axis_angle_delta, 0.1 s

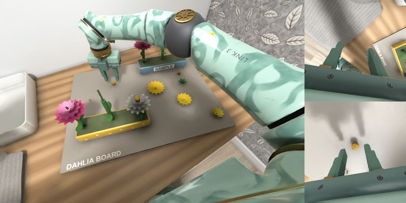R 647 -33 833, 0 0 -100, -38 -92 0, 38. L 340 343 1031, 0 0 -100, 61 -79 0, 52. Base. Head -24 54. Camera 196 -30 1225, 54 -24 -81, -41 -91 0

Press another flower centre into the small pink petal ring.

right position: 0.0 0.1 0.0; rotation: 0.32 0.94 0.07 0.1; gripper: 3.5
left position: 0.0 0.0 0.0
base: 0.0 0.0 0.0
head: 0.2 -0.1
